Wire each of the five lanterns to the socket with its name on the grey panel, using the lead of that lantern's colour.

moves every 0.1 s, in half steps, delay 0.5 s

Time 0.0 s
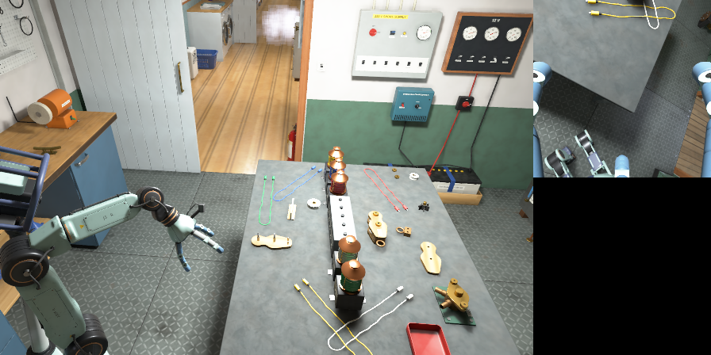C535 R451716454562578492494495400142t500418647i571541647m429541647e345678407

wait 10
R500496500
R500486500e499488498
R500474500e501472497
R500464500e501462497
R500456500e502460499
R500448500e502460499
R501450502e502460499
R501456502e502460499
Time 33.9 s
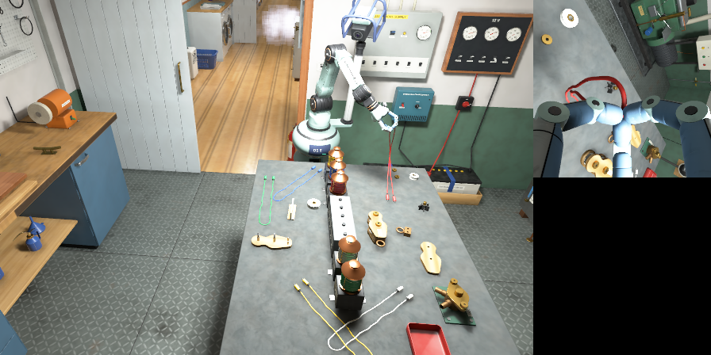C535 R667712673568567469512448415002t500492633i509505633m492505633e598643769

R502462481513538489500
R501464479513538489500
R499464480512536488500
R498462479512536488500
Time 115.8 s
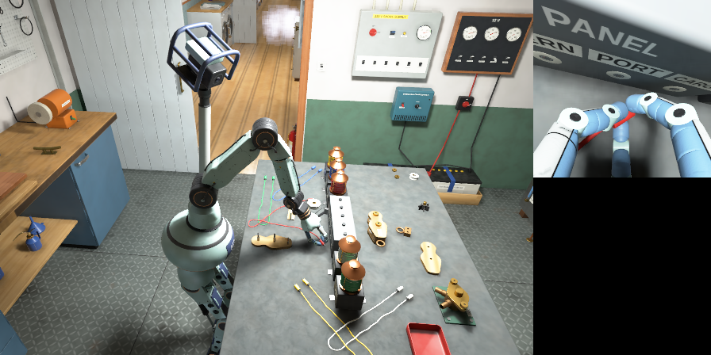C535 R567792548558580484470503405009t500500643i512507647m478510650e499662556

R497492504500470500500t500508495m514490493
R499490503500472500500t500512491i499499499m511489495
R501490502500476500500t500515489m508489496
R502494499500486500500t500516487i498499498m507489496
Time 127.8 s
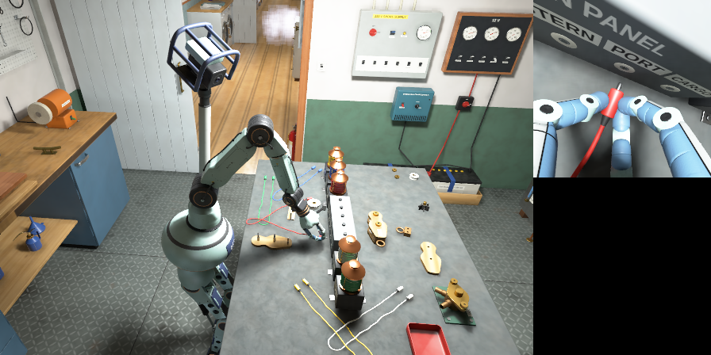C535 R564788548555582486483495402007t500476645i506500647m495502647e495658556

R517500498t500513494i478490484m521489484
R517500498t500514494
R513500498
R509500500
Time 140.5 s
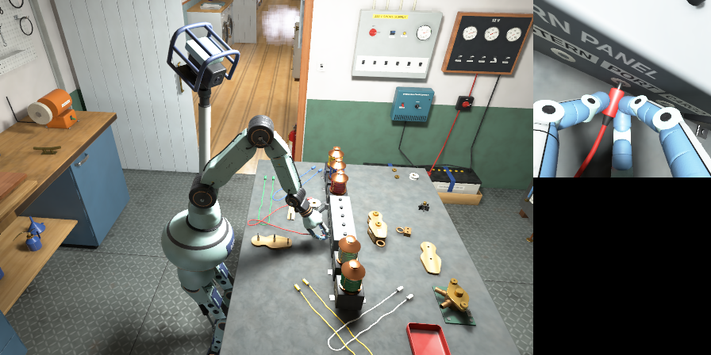C535 R568787548557582488486495401006t500477646i506500647m496502647e496659555

hold
hold
R504502498500500500500
R502502499
hold
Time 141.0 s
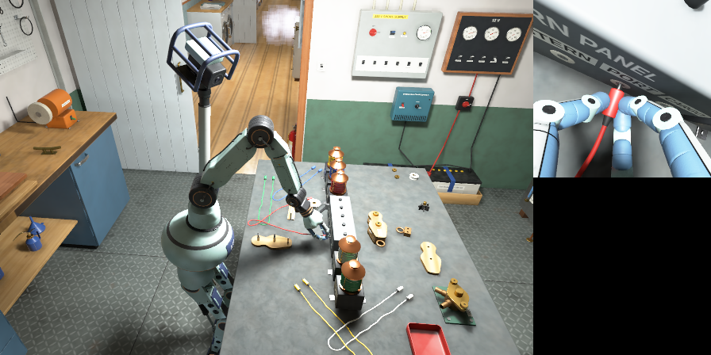C535 R568787548556582488487494401006t500478646i506501647m496502647e496659555

R502500499
hold
hold
R506500499
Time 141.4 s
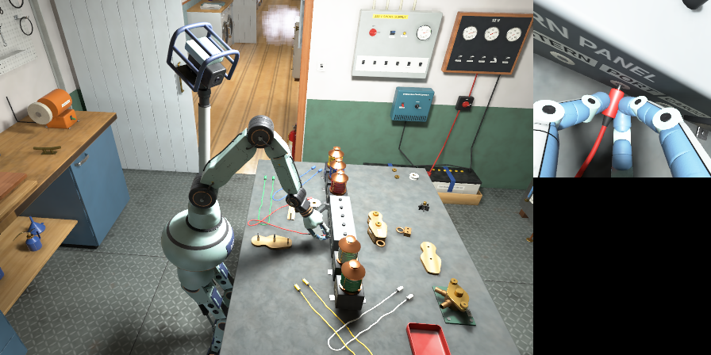C535 R568787548557581488486495401006t500478646i506501647m496502647e496659555

R511500499
hold
hold
R504500500
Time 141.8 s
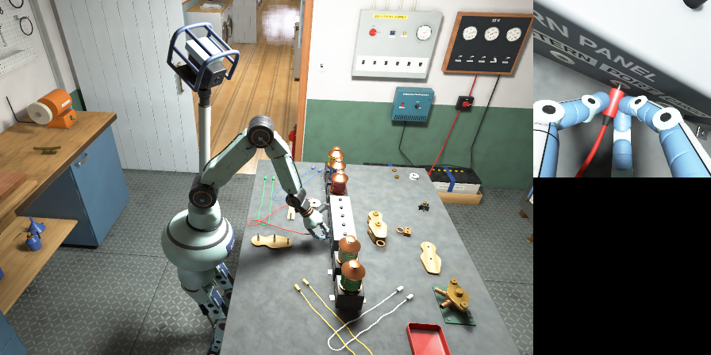C535 R568787548557581488486495401006t500478646i506501647m496502647e496659555

R500500500
R498502501
hold
Rt500515493i477489483m521488484
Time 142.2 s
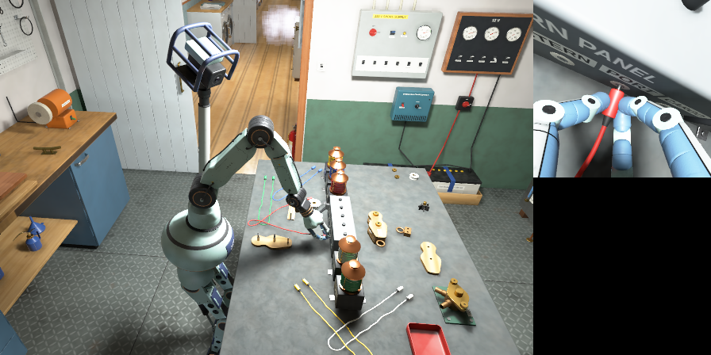C535 R569787548557582488486495401005t500478646i506501647m496502647e496659555

Rt500514494i477490484m520489485
hold
hold
Rt500491500i505505500m494503500
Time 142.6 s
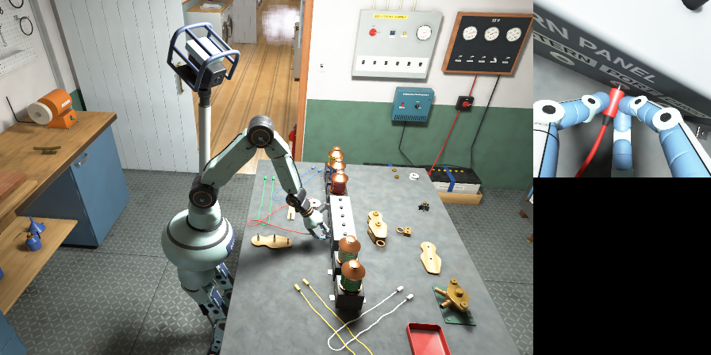C535 R568787548557581488486495401006t500478646i506501647m496502647e496659555

Rt500489499
Ri505505500m494503500
Rt500494500i502503500
Rt500501501
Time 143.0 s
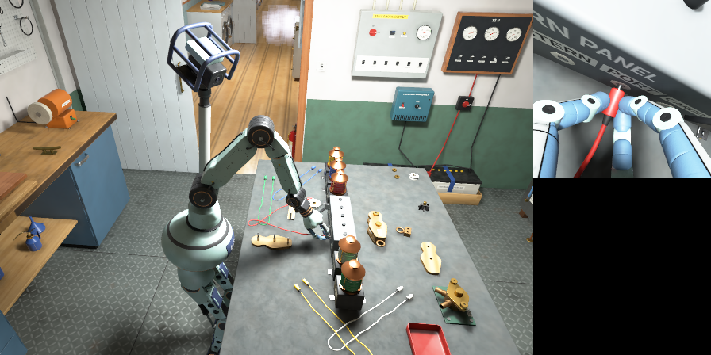C535 R568787548557581488486495401006t500477646i506501648m496502647e496659555

hold
Rt500503501
hold
hold
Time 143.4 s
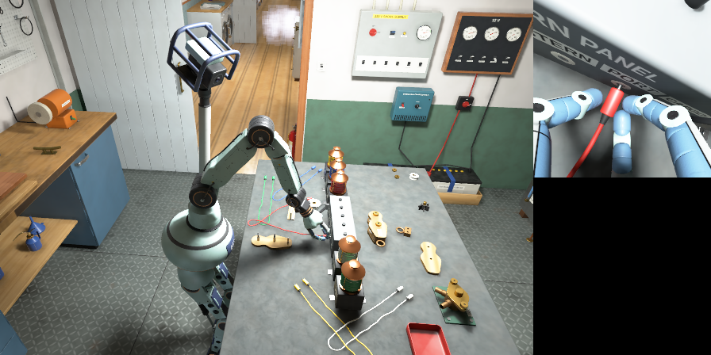C535 R568787548557581488486495401019t500468645i510505647m491505646e496659555

hold
R497504499
R496508497
R497508499
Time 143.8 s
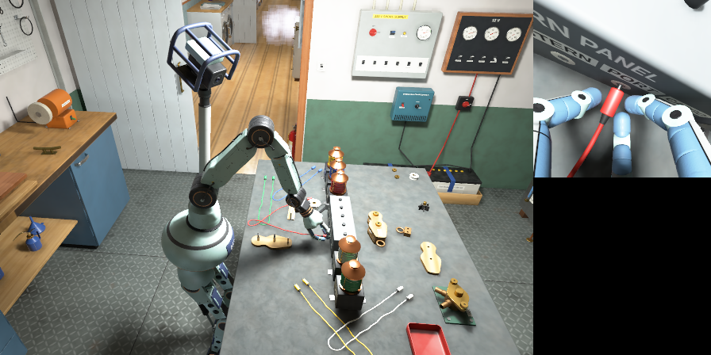C535 R568787548557581488486495401020t500469646i510506647m490506647e496659555

R496508502
hold
hold
hold
Rt500504500i495497499m505498500
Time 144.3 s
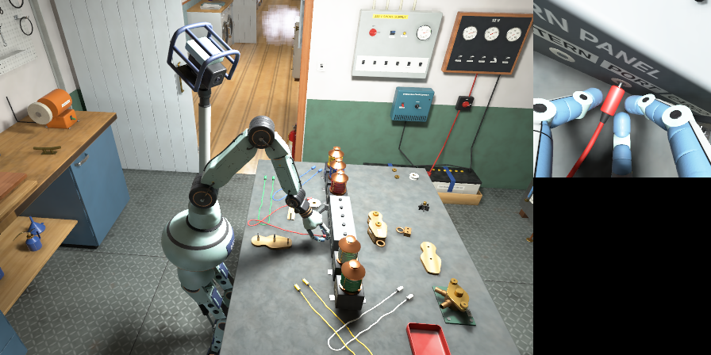C535 R568788548557581488486495401020t500470646i510506647m490506647e496659555

hold
Rt500505501i495497500m505497500
Rt500505500i496498500m504497499
Rt500505500
Rt500509497i489494493m512494493
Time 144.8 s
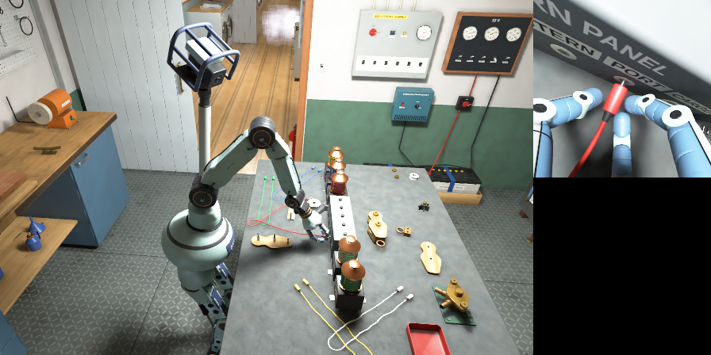C535 R568789548557581488486495401020t500470646i510506647m490506647e497660555

Rt500525487i470483473m530483473
Rt500538474i458477449m542477449
Rt500540470i457476441m543477442
Ri457476442m543477443
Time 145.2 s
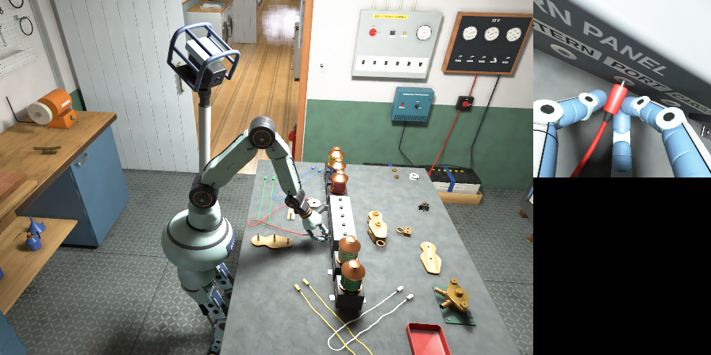C535 R568789548557581488486495401011t500475647i507503648m493503648e497660555

Rt500538472i457476443m542477444
hold
hold
R502498499
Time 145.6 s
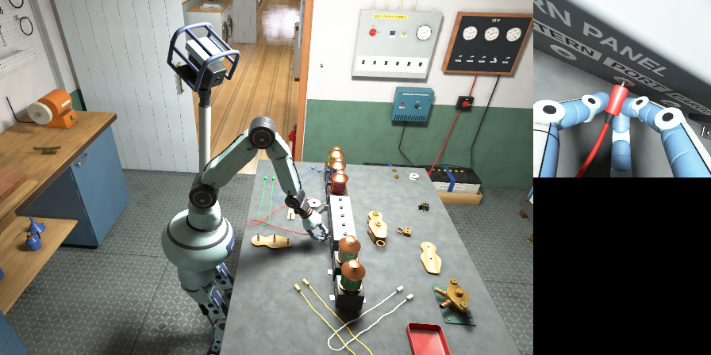C535 R568789548557581488486495401005t500478645i505502646m496501645e497660555

R506494499
R511494499
R513496500
R517498498t500537473
R519498497
R521498498
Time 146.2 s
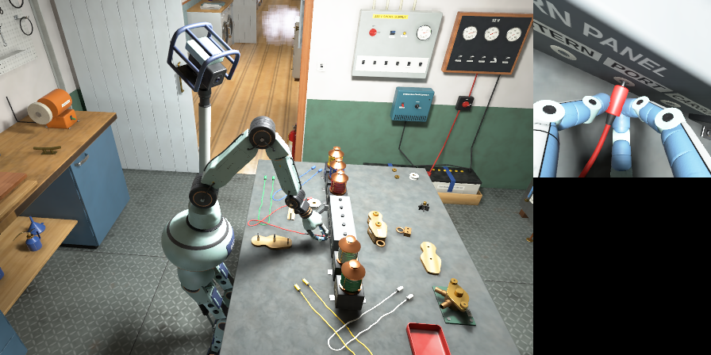C535 R568789548557581488486495401004t500479645i505502646m496501645e497660555

R525498497
R527498496
R519502497t500529479i468473453m539485453
R517496498i474470456m535485456
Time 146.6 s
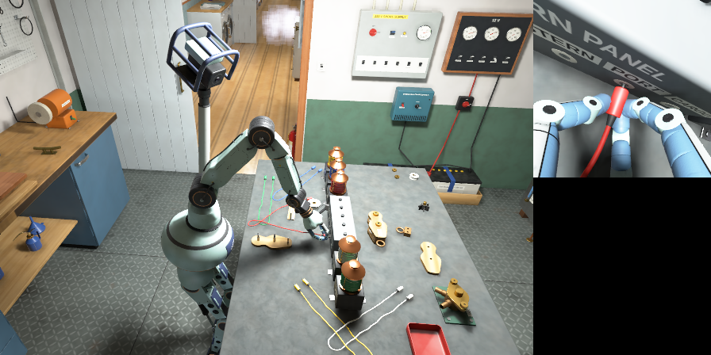C535 R568789549556582488486495401004t500480644i504503646m495501645e497660555

R520494499t500487510i523503516m474519526
R520500499t500481515
R519500497t500482515
R521506494t500497505i517506511m473522532
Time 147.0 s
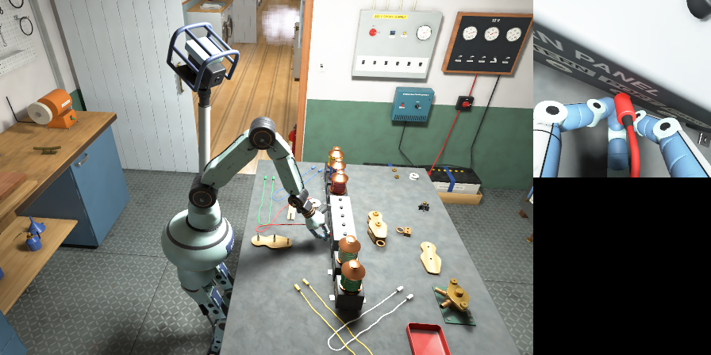C535 R571789548556582488486495401007t500485642i490509641m501494641e498661555

Rt500506501m484516515
R516506492t500508501
R513508491t500509497i498495498m490511511
R512506492i497494497
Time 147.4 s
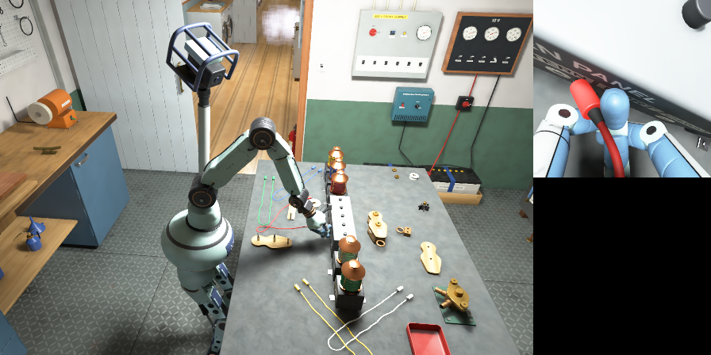C535 R572788549558581489487495401018t500491642i486496636m522481615e498661555

hold
hold
hold
R502504495
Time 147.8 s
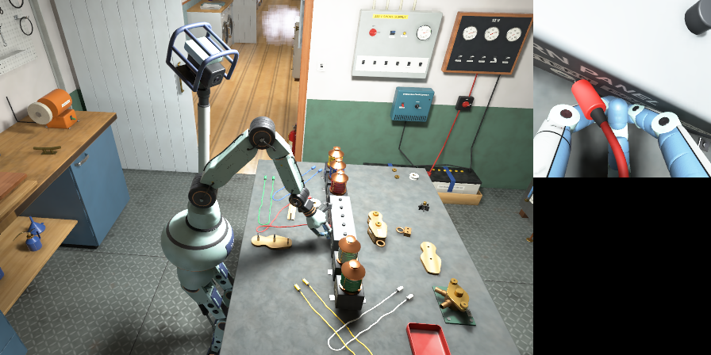C535 R572788549557581489487495401002t500489647i499503645m509492634e498661555

R491504495
R479504499
R472502503t500508496i496493496m491506508
R475502503i495492495m492505508
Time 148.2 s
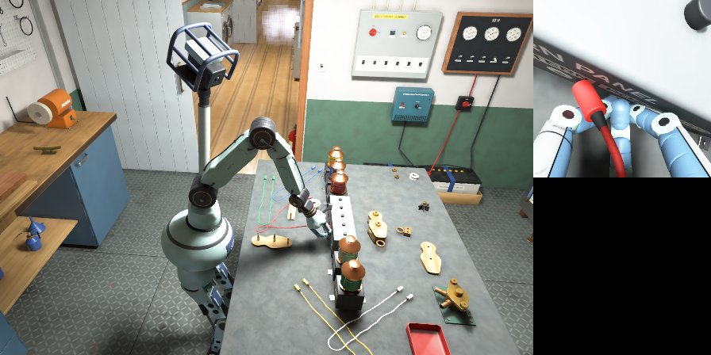C535 R572788549557581488487495401001t500489647i499504645m509493634e498661555

Rt500509495i494491494m493505507
Rt500510495i493490493m493504506
Rt500511495i492490493m494504506
Rt500511494i491489492m495503505
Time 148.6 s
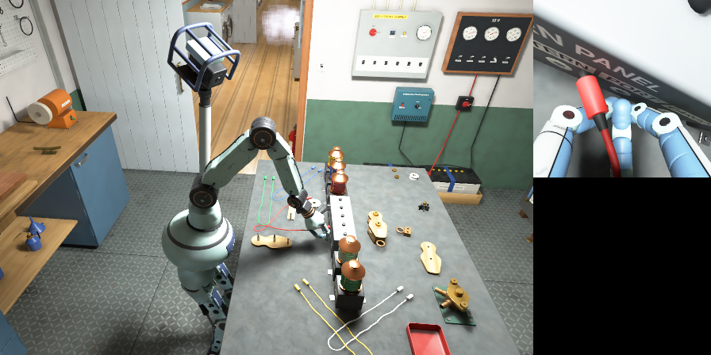C535 R569789548557581488486495401001t500490647i499505646m510494635e498660555

Rt500512494i490489492m496502505
R498500501t500513493i489488490m497502504
R491502500i488487489m497501503
R483504502t500514492i487487489m498501503
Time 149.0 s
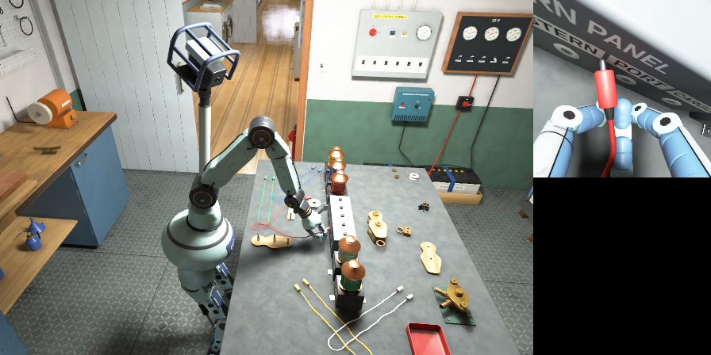C535 R567789549557581488486495401001t500491647i499505645m510494634e497659555

R477504503m497501503
R475506503t500509495i493490494m493504506
R475510503t500506497i497492497m489506509
R477512503
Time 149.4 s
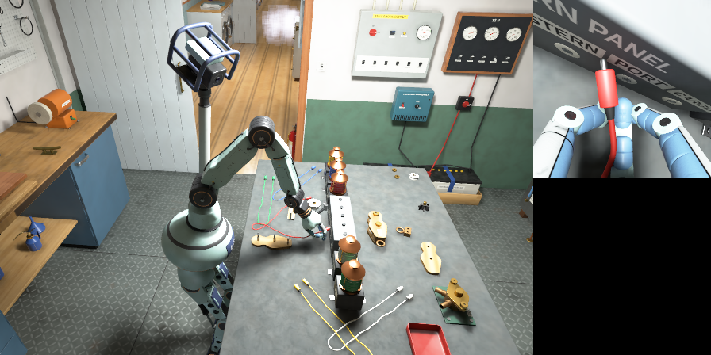C535 R567789549557581488486495401001t500492646i498505645m511494634e497659555

R479512504t500506497
R482512504
R490510503m490505508
R496504500
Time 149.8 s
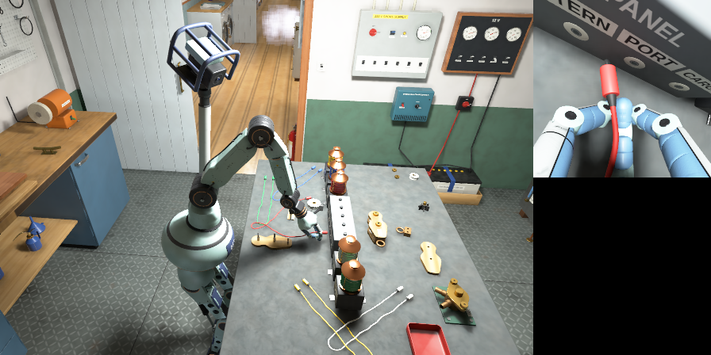C535 R562790549557581488486495401001t500492646i498505645m512494634e496659556

hold
hold
hold
Rt500496500i506497501m496502502
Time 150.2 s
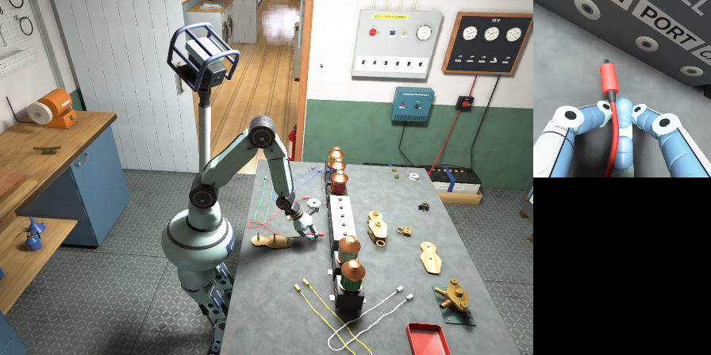C535 R557793550557581488486495401002t500492647i498505646m511494635e497660556

Rm493504506
Rt500495500i506497501
Rt500495499i505499500m493504506
Rt500495499i505500500m493504506
Rt500495499i505500500m493505505
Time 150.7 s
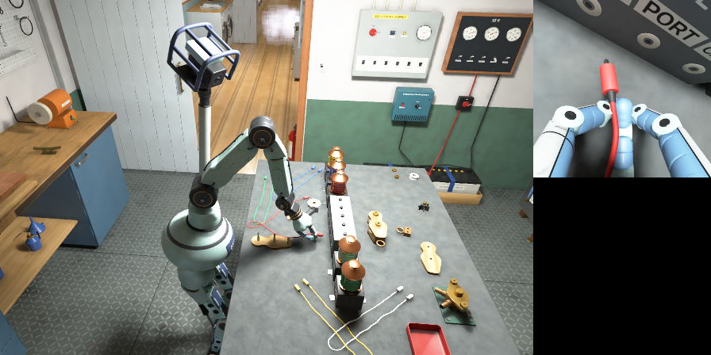C535 R557793550557581488486495401002t500492647i498505646m511494635e497660556

Rt500495499i502498499m493505505
Rt500494500m494505505
Rt500493500m494505504
Rt500492501i499498499m494505504
